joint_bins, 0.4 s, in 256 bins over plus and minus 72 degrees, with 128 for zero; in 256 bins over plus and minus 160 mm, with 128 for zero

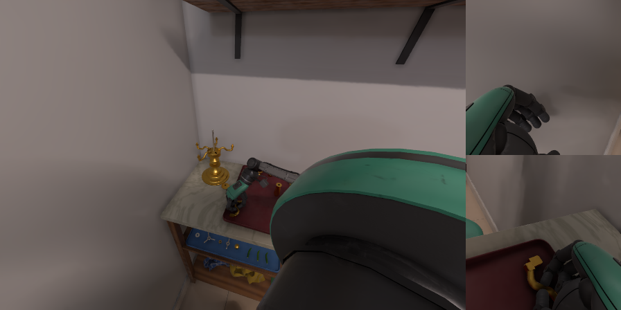R joints 1 55 -8 80 96 -76 -74, 352 -389 3, -19 8 -98, 43 90 -1, 0, tips 18 36 106, 19 55 108, 7 44 66, -9 40 58, -21 40 53. L joints -41 12 0 132 3 -55 6, 268 230 -13, -3 4 -100, -100 5 3, 39, tips 15 -20 124, 21 -74 125, 4 -74 126, -12 -75 122, -28 -76 109. Torso joints 376. Base. Head -46 34. Camera 71 -64 602, 57 -59 -57, -72 -70 1

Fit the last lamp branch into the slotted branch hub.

122 136 136 140 133 125 137 1 128 128 128 129 127 128 128 129 125 127 129 127 128 129 127 128 128 128 128 128 128 128 103 128 128 128 128 128 128 128 128 128 128 128 128 128 128 128 128 128 128 128 128 128
